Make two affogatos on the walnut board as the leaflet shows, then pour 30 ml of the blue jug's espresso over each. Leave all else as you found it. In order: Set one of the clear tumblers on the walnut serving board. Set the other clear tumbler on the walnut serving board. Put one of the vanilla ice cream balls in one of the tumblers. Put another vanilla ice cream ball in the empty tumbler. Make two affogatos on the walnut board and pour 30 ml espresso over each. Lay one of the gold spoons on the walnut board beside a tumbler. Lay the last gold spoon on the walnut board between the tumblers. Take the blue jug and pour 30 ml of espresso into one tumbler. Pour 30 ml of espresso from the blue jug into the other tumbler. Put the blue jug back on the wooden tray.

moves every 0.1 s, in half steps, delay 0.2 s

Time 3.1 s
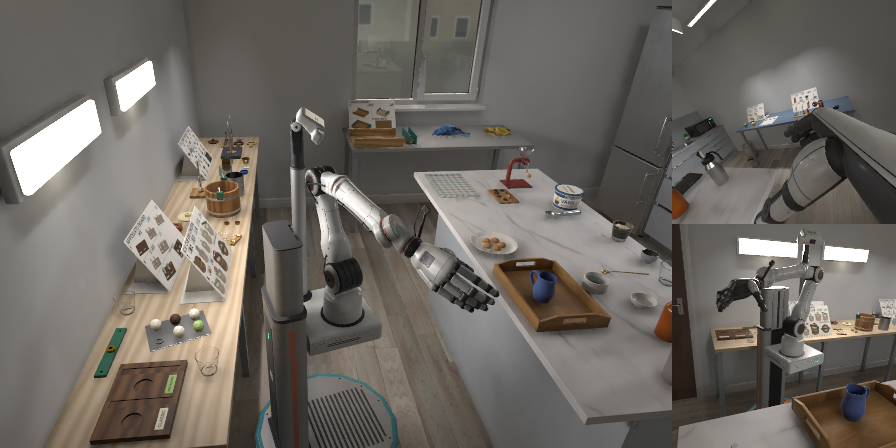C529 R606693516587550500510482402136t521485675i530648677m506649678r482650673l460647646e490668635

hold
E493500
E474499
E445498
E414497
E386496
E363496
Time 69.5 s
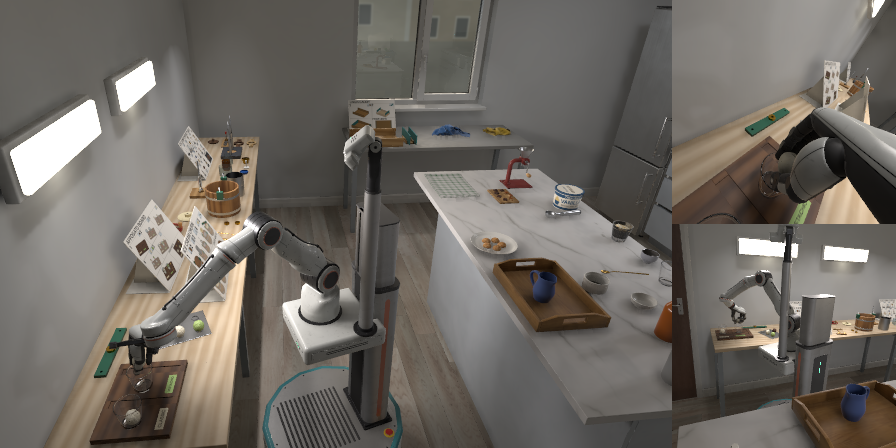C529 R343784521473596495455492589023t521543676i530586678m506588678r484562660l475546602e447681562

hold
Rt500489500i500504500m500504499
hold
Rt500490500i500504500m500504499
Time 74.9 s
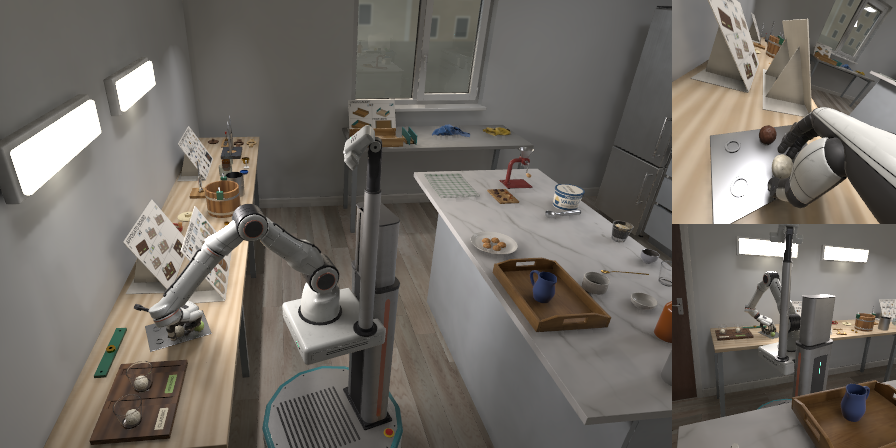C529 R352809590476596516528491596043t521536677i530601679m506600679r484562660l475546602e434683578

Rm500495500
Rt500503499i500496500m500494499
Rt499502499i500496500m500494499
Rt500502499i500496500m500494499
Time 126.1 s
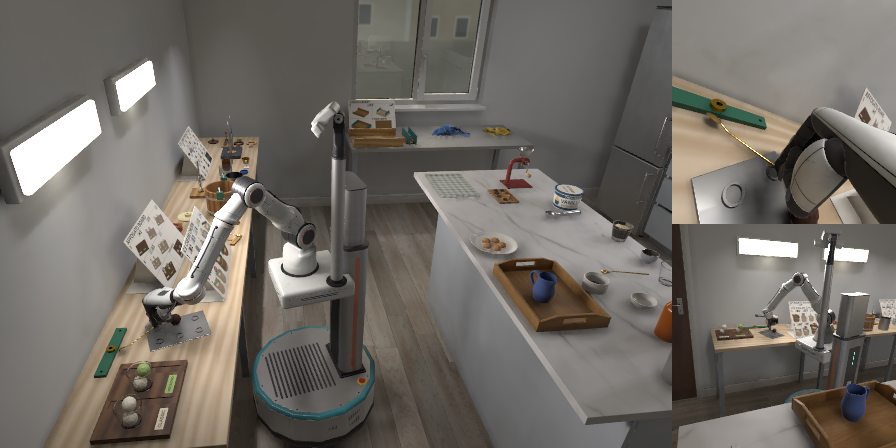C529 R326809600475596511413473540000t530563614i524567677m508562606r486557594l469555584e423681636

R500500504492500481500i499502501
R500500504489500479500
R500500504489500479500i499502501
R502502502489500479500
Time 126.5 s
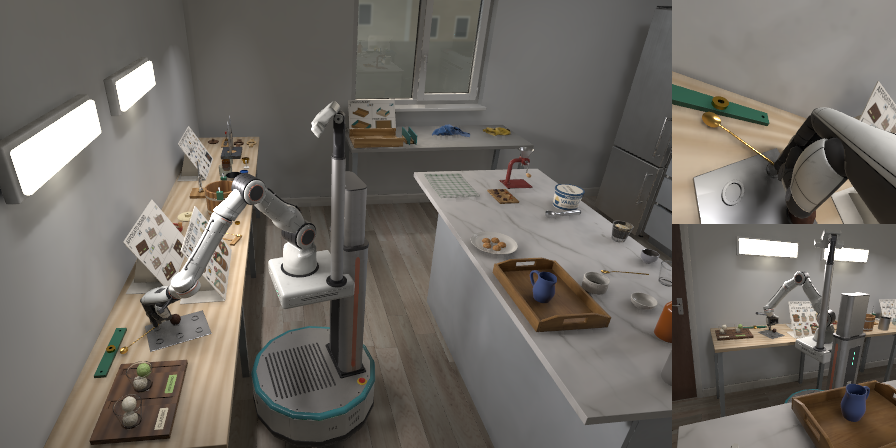C529 R327809600486599506410485541000t530563614i525567676m508562606r486557594l469555584e422680640

R502502502492500481500
R502502504492500483500
R502502504494500485500i500501500
R502502502
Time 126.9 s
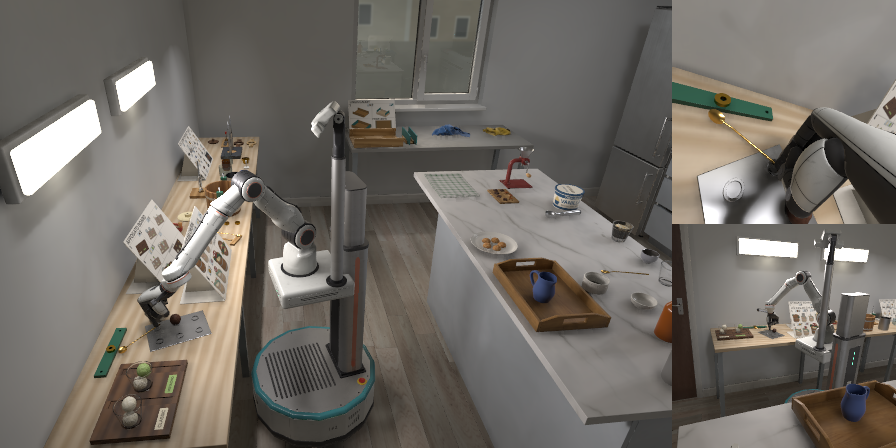C529 R328809600501600499409501542000t530563614i524568677m508562606r486557594l469555584e421679643

R502502502
R502502502498500500500i499504501
hold
hold
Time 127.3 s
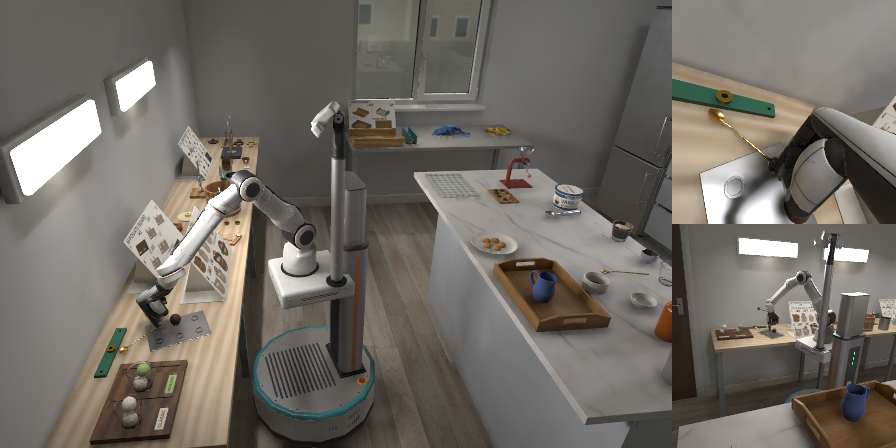C529 R328809600508600496409508542000t530562614i525566676m508562606r486557594l469555584e420679644

R500488502i499505502
R498474496
R490470483502502502500
R482476470502504504500i500501500
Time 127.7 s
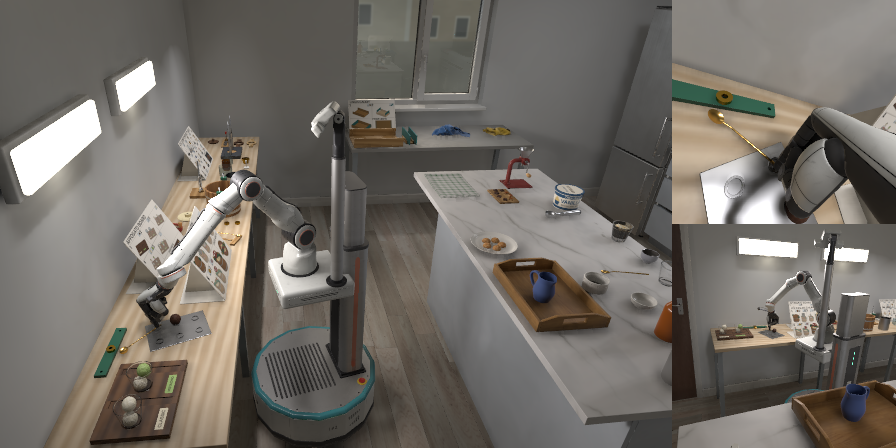C529 R328808600508600495409509542000t530562614i525566676m508562606r486557594l469555584e420678645

R474484455503506506500i500499500
R469486443505508505500
R466488440505510505500
R467490442503510506500
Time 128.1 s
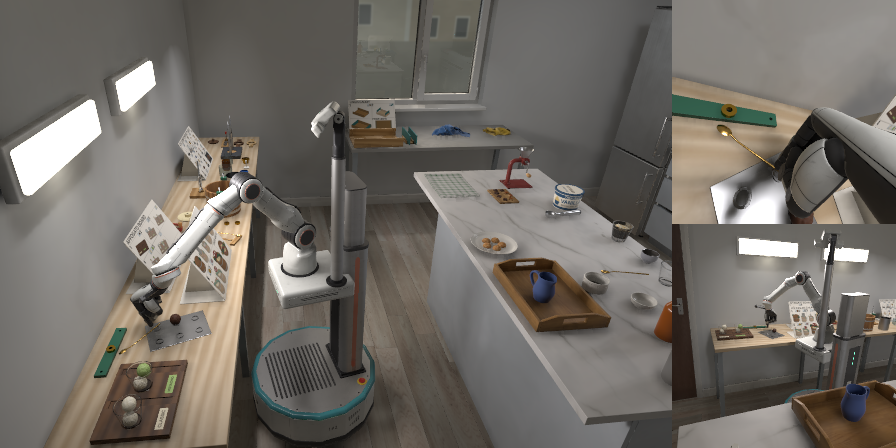C529 R324803593505600496411506544000t530563614i525566676m508562606r486557594l469555584e419681641

R472490453503506506500
R480492466503504506500
R490494483
R498498496
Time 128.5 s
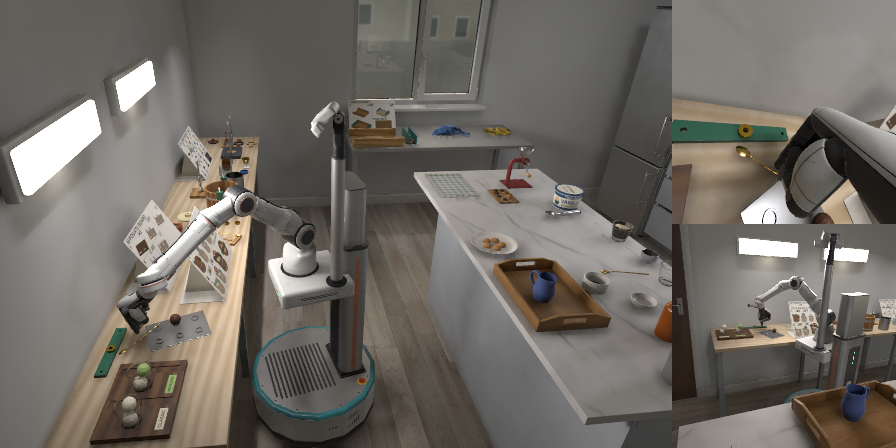C529 R317801581502600500414502550000t530563614i524568677m508562606r486557594l469555584e414690633

hold
hold
R518494528503500508500
R535492552508498517500
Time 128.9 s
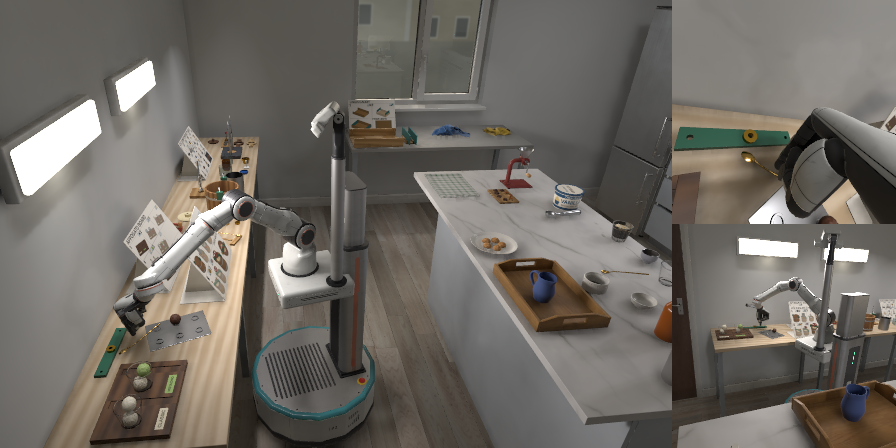C529 R315801579500600501414500551000t530563614i524568677m508562606r486557594l469555584e414692631

R544492563511496521500
R544498563511496521500
R540508562510498519500
R537514558510500517500
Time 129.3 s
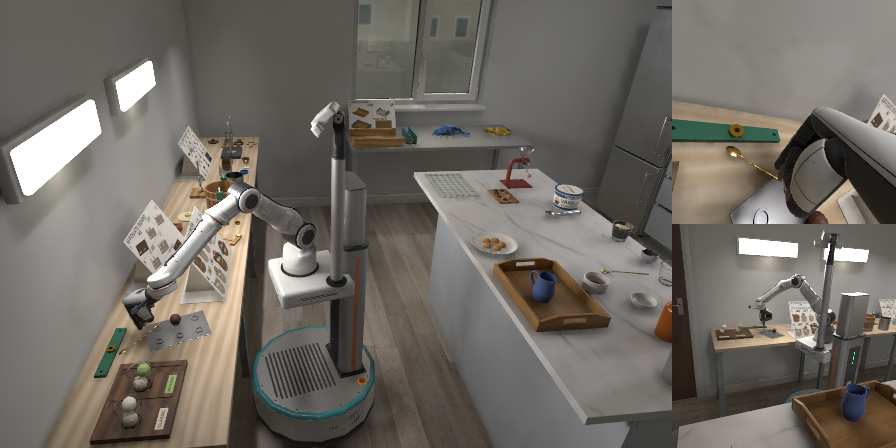C529 R320800587490599505414489550000t530563614i524568677m508562606r486557594l469555584e419685635

R532516548510500515500
R527514539508498513500
R515508524
R505502509502500502500
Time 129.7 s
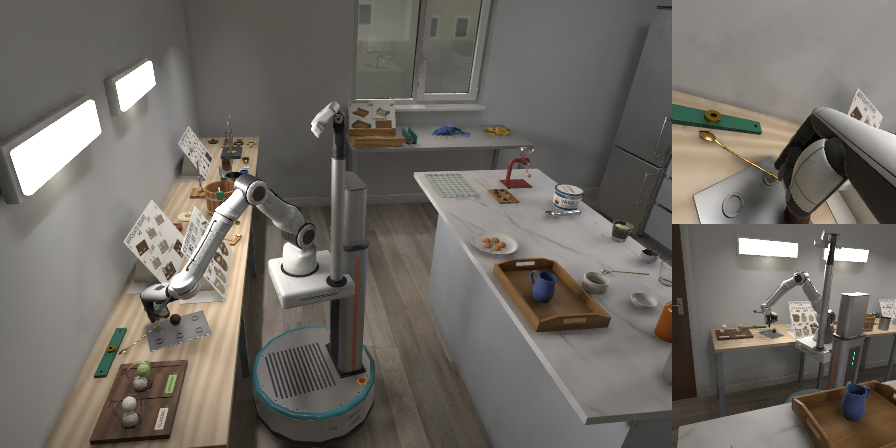C529 R328803599477597511416474547000t530563614i524568677m508562606r486557594l469555584e425680637

R500498502
hold
hold
R499506504
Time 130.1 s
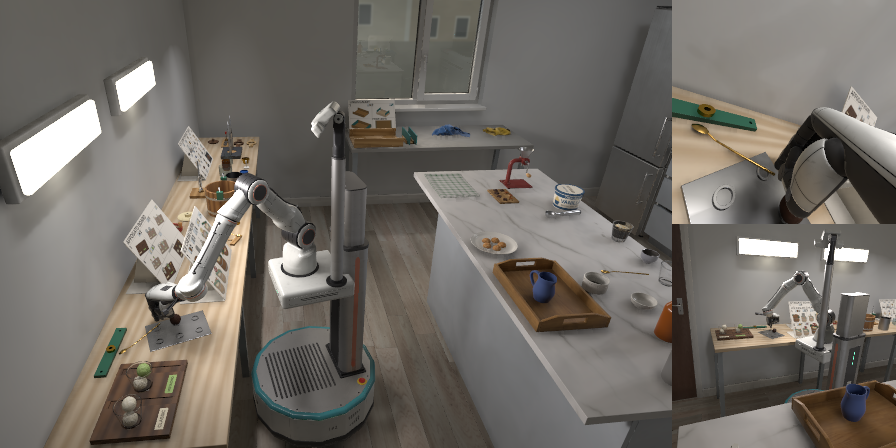C529 R329804602474596513416471546000t530563614i524568677m508562606r486557594l469555584e426679637

R497512506
R497516506
R499512506
R500510504
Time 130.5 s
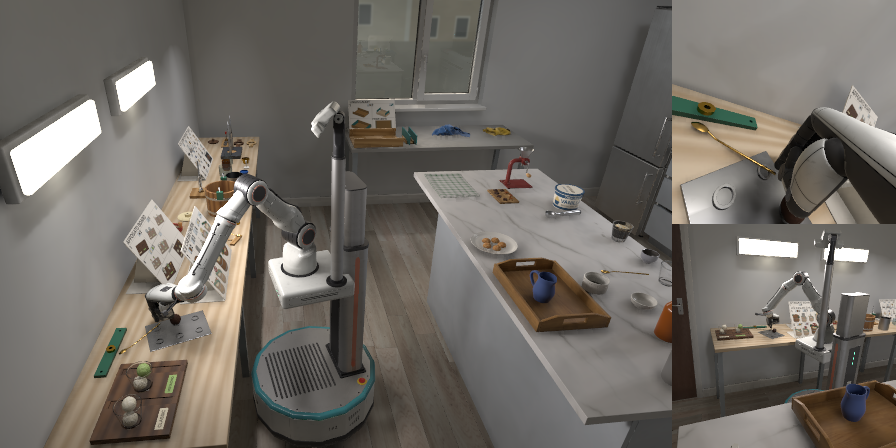C529 R329805603474596514416471546000t530563614i524568677m508562606r486557594l469555584e425680637

R500508504
R500506502
R502504502
hold
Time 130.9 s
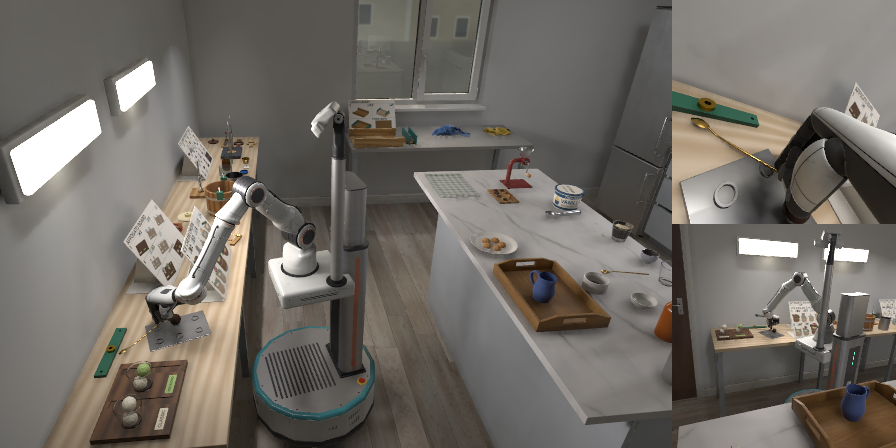C529 R328808603474596514416471546000t530563614i524568677m508562606r486557594l469555584e423681636

Ri500499500
hold
Ri500499500
Ri500501500
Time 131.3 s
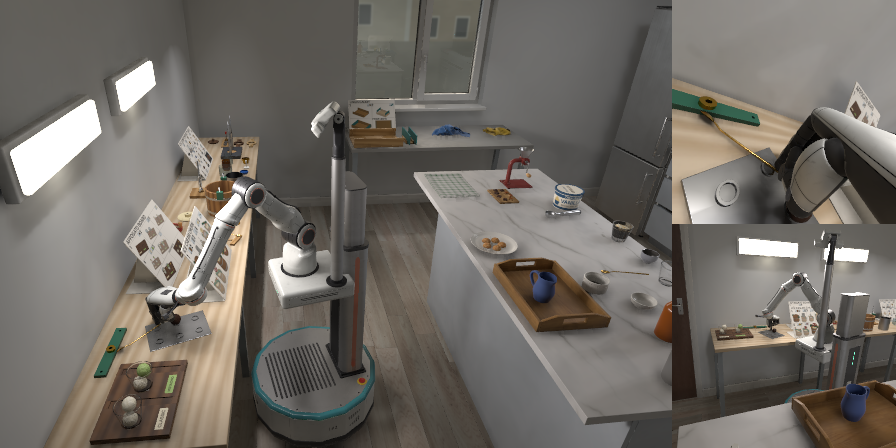C529 R328809603474596514416471546000t530563614i524568677m508562606r486557594l469555584e423682635

hold
Ri500500501
Ri500499500
Ri500499500
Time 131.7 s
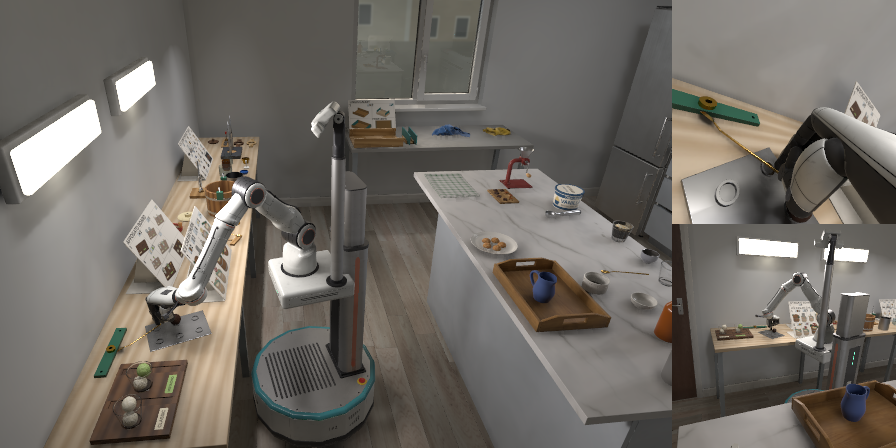C529 R328809603474596514416471546000t530563614i525567676m508562606r486557594l469555584e423682635

Ri500501500
hold
R502494502
R504488501
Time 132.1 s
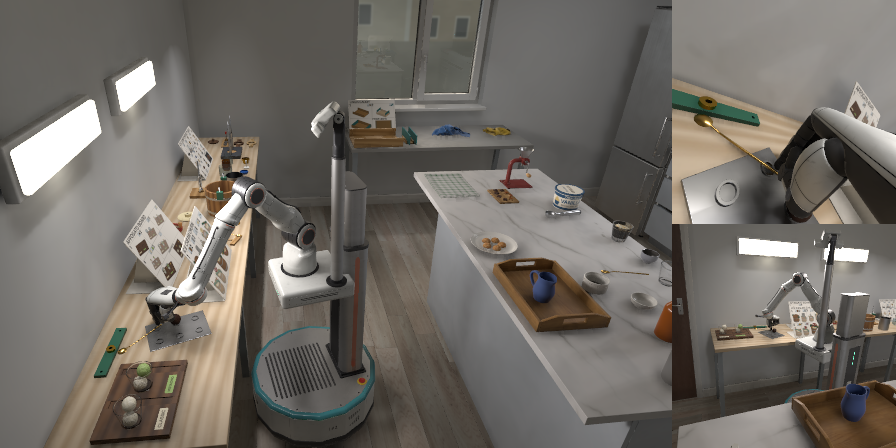C529 R328809603474596514416471546000t530563614i525566676m508562606r486557594l469555584e423682635

R510488497i499502501
R511494495
R510502497i500503501
R506506499
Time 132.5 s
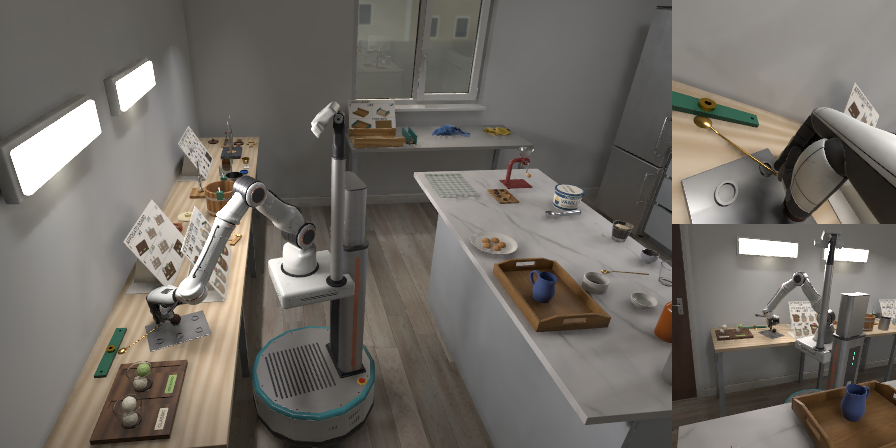C529 R329807603474596513416471546000t529562614i525565676m508562606r486557594l469555584e424681636

R502506502i500501500
Ri500499500
R500500502i500497499
hold
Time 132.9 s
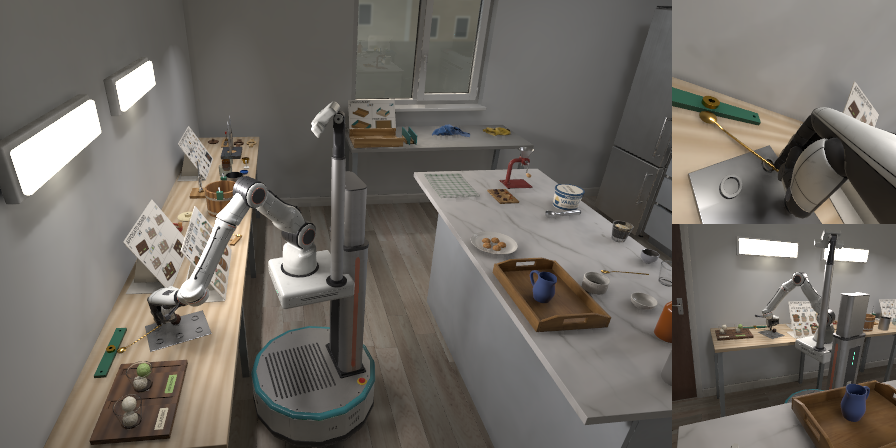C529 R331809602474596514416471546000t530563614i525568677m508562606r486557594l469555584e424681635

Ri500499500
hold
Ri499502501
hold
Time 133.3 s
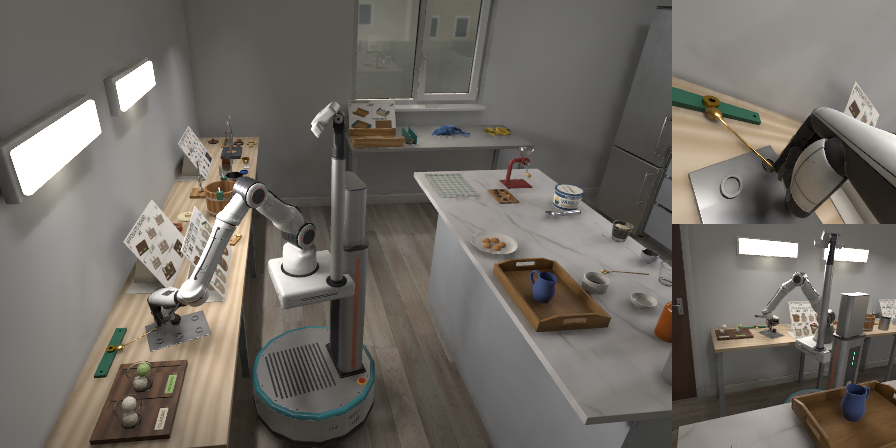C529 R330809602474596514416471546000t530563614i525566676m508562606r486557594l469555584e424681635

Ri499502501
hold
hold
hold
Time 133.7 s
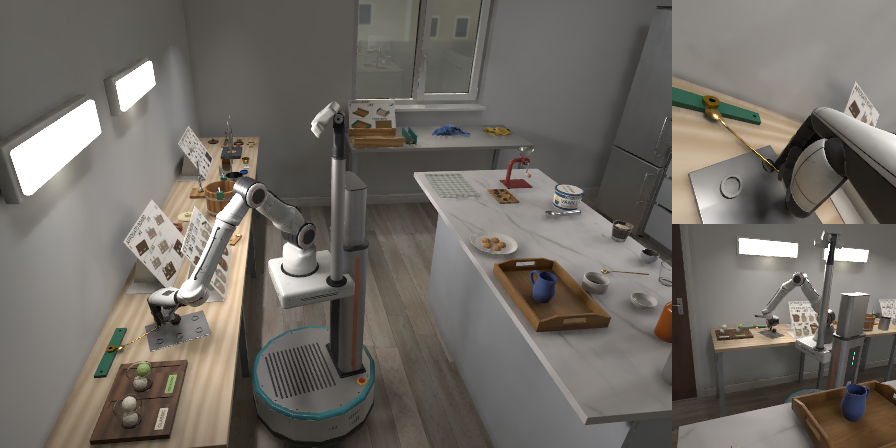C529 R330809602474596514416471546000t530563614i524568677m508562606r486557594l469555584e424681635

hold
Ri499502501
hold
R502498502
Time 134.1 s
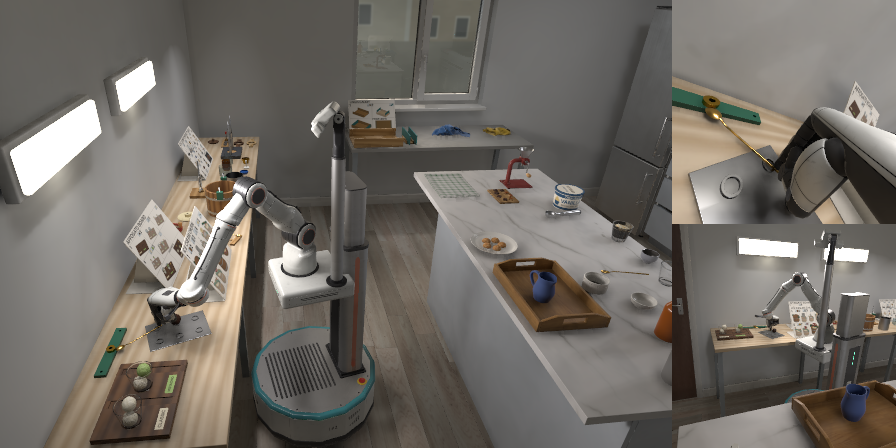C529 R330809602474596514416471546000t530563614i525567676m508562606r486557594l469555584e424681635

R504498501
R504498500i500499500
R504500500
R506500499i500499500
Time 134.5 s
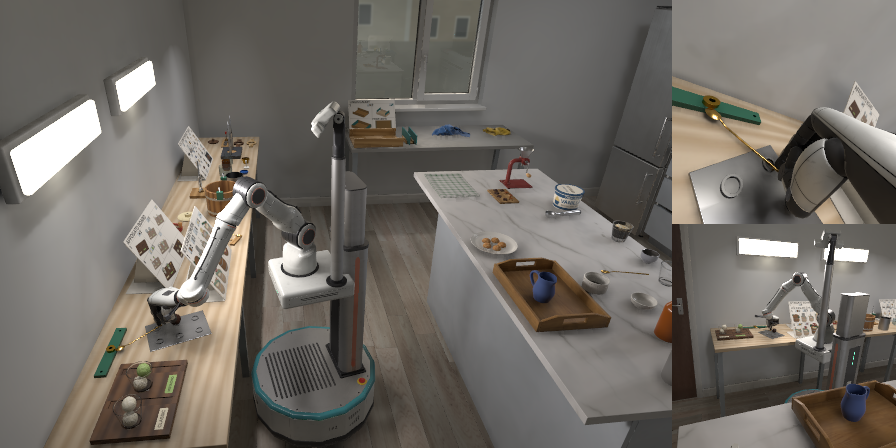C529 R331809602474596514416471546000t530563614i524569677m508562606r486557594l469555584e424681635

R506500499
R506498499
R504498500
R504498500498500496500i500499500
